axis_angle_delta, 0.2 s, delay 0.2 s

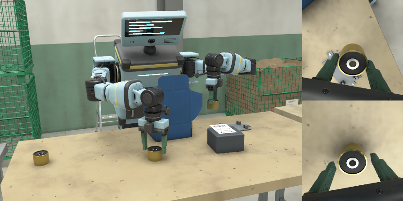R 648 -153 44, 1 0 -100, 72 69 1, 74. L 362 258 131, -1 0 -100, -70 71 0, 57. Base. Camera 1682 -472 501, -93 28 -24, 30 95 -3

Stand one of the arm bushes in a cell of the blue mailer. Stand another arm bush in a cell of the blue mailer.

right position: 0.0 0.0 -0.3; gripper: 3.4
left position: 0.0 0.0 0.1; gripper: 3.0
base: 0.0 0.0 0.0
